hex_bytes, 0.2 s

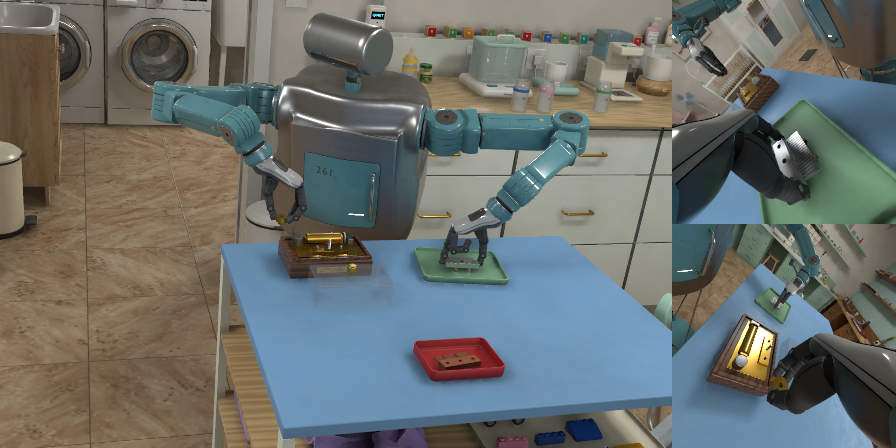R -47 741 1773, 0 100 0, 100 0 -7, 19, tips 15 28 125, 24 61 125, 6 63 125. L 378 853 1865, 0 100 1, 100 0 8, 50, tips 15 -5 125, 15 -95 127, 6 -44 70. Base. Camera 1680, 4 39 92, 100 -9 0

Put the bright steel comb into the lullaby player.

800800800800800800F528008008008008008008008008008067FD75C800800800A3D80C7F68028008008008007FF7E8800800800
